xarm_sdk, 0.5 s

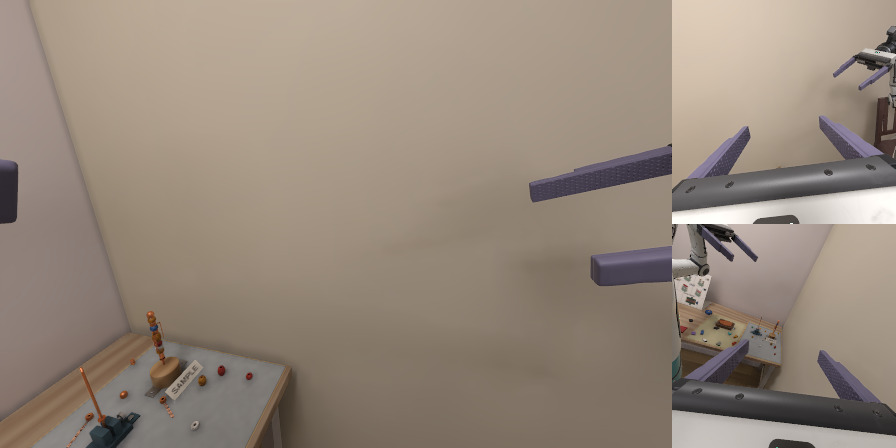R 279 -335 488, 67 66 -34, 74 -62 26, 128. L 353 91 550, 52 -82 -25, -85 -51 -11, 128. Base. Head -23 18. Camera 157 -36 558, 88 -37 -31, -39 -92 0
right.set_servo_cartesian([279.1, -334.8, 488.3, 142.5, -64.4, 84.8])
right.set_gripper_position(850)
left.set_servo_cartesian([353.0, 90.8, 550.3, -155.8, -74.0, -82.5])
left.set_gripper_position(850)
base.move(0.0, 0.0, 0.0)
head.move(-22.8, 17.8)

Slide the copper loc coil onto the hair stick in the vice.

right.set_servo_cartesian([278.7, -334.5, 488.1, 142.5, -64.4, 84.9])
left.set_servo_cartesian([352.0, 90.7, 550.7, -155.5, -74.1, -82.7])
base.move(80.8, -4.0, -5.2)
